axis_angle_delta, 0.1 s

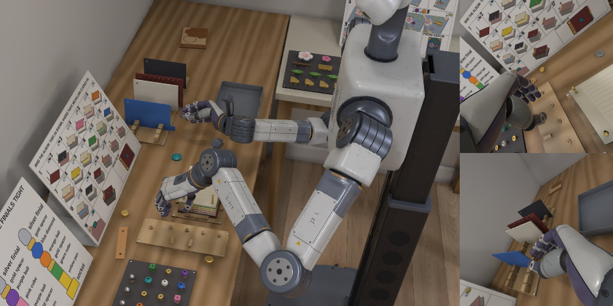R 565 -194 100, 96 4 -29, 2 -100 -8, 7, tips 15 36 124, 21 58 125, 4 58 125, -13 58 121, -27 61 109. L 498 202 96, 0 0 -100, -100 0 0, 31, tips 15 -24 125, 21 -70 126, 4 -70 126, -12 -70 122, -28 -72 110. Base. Camera 230 1342 1325, 9 -75 -66, -98 -17 6

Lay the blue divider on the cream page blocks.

right position: 1.7 -1.2 -0.6; rotation: -0.65 -0.06 -0.76 8.6; gripper: 0.8; thumb: 0.0 0.0 0.0; index: 0.0 0.1 0.0; little: 0.0 0.0 0.0
left position: 0.0 0.0 0.0; gripper: 3.1; thumb: 0.0 0.0 0.0; index: 0.0 0.1 0.0; middle: 0.0 0.0 0.0; ring: 0.0 0.0 0.0; little: 0.0 0.0 0.0
base: 0.0 0.0 0.0
